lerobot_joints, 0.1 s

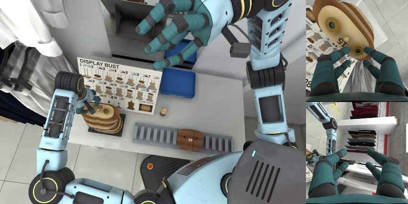R joints 115 2 -39 62 117 -73 -13, 366 140 767, -12 96 -25, -1 25 97, 44, tips 19 -30 131, 19 30 131, -19 30 131, -19 -30 131. L joints 89 61 -80 91 90 -99 -43, 505 342 269, 0 0 -100, -31 95 0, 32, tips 19 24 131, 19 -25 131, -19 -24 131, -19 23 131. Torso joints 730. Base. Camera 203 227 1006, 28 -20 -94, -35 -93 9
{"right_j1.pos": 114.7, "right_j2.pos": 2.0, "right_j3.pos": -39.4, "right_j4.pos": 61.6, "right_j5.pos": 117.0, "right_j6.pos": -73.0, "right_j7.pos": -13.1, "right_grip.pos": 40, "right_thumb_x.pos": 18.6, "right_thumb_y.pos": -30.5, "right_thumb_z.pos": 131.3, "right_index_x.pos": 18.6, "right_index_y.pos": 29.9, "right_index_z.pos": 131.2, "right_middle_x.pos": -18.6, "right_middle_y.pos": 29.8, "right_middle_z.pos": 130.8, "right_ring_x.pos": -18.6, "right_ring_y.pos": -29.9, "right_ring_z.pos": 130.9, "left_j1.pos": 89.4, "left_j2.pos": 61.5, "left_j3.pos": -80.0, "left_j4.pos": 90.6, "left_j5.pos": 89.9, "left_j6.pos": -99.2, "left_j7.pos": -42.8, "left_grip.pos": 29, "left_thumb_x.pos": 18.7, "left_thumb_y.pos": 24.0, "left_thumb_z.pos": 131.1, "left_index_x.pos": 18.6, "left_index_y.pos": -24.5, "left_index_z.pos": 131.1, "left_middle_x.pos": -18.6, "left_middle_y.pos": -23.8, "left_middle_z.pos": 131.1, "left_ring_x.pos": -18.6, "left_ring_y.pos": 23.3, "left_ring_z.pos": 130.6, "t1.pos": 729.6, "forward.pos": 0.0, "left.pos": 0.0, "turn_left.pos": 0.0}

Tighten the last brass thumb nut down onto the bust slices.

{"right_j1.pos": 114.7, "right_j2.pos": 2.0, "right_j3.pos": -39.4, "right_j4.pos": 61.7, "right_j5.pos": 117.0, "right_j6.pos": -72.9, "right_j7.pos": -13.0, "right_grip.pos": 40, "right_thumb_x.pos": 18.6, "right_thumb_y.pos": -30.4, "right_thumb_z.pos": 131.3, "right_index_x.pos": 18.6, "right_index_y.pos": 30.4, "right_index_z.pos": 131.2, "right_middle_x.pos": -18.6, "right_middle_y.pos": 30.3, "right_middle_z.pos": 130.8, "right_ring_x.pos": -18.6, "right_ring_y.pos": -30.5, "right_ring_z.pos": 130.7, "left_j1.pos": 90.0, "left_j2.pos": 63.8, "left_j3.pos": -80.9, "left_j4.pos": 92.5, "left_j5.pos": 90.0, "left_j6.pos": -98.6, "left_j7.pos": -5.8, "left_grip.pos": 28, "left_thumb_x.pos": 18.7, "left_thumb_y.pos": 24.5, "left_thumb_z.pos": 130.4, "left_index_x.pos": 18.6, "left_index_y.pos": -23.5, "left_index_z.pos": 131.2, "left_middle_x.pos": -18.6, "left_middle_y.pos": -23.5, "left_middle_z.pos": 130.3, "left_ring_x.pos": -18.6, "left_ring_y.pos": 23.6, "left_ring_z.pos": 130.6, "t1.pos": 730.0, "forward.pos": 0.0, "left.pos": 0.1, "turn_left.pos": 0.0}
